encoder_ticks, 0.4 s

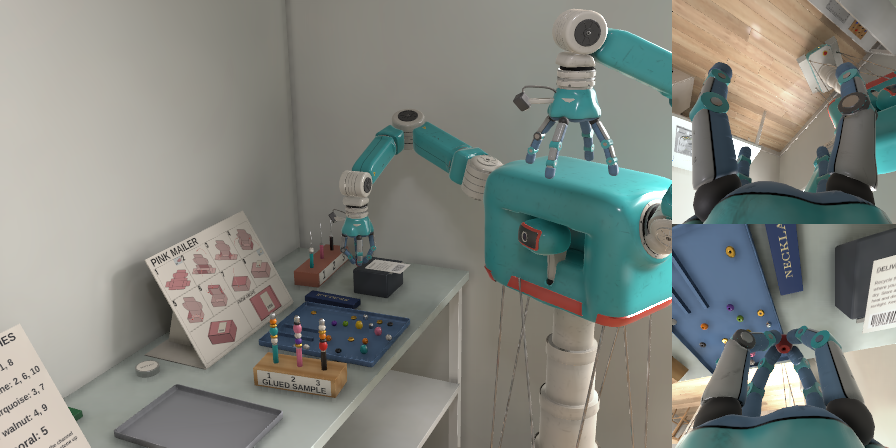R joints 91 112 -104 125 -82 70 56, 303 -481 976, 0 1 -100, -87 50 0, 14, tips 0 -13 123, 14 0 123, 0 14 123, -14 0 123. L joints 150 61 -115 65 -42 115 -46, 401 290 1399, 1 0 -100, 25 -97 1, 126, tips 0 73 123, 73 0 123, 0 -73 123, -73 0 123. Torso joints 462. Base. Camera 1399 1104 1713, -52 -80 -31, -83 55 -4
3080,3325,864,3467,1112,2843,2690,14,0,-13,123,14,0,123,0,14,123,-14,0,123,3756,2740,735,2782,1575,3360,1529,126,0,73,123,73,0,123,0,-73,123,-73,0,123,462,0,0,2048

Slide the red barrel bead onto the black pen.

3142,3436,825,3292,1160,2933,2418,0,0,-4,118,0,0,115,0,0,115,0,0,115,3756,2740,735,2782,1575,3360,1529,126,0,73,123,73,0,123,0,-73,123,-73,0,123,462,0,0,2048
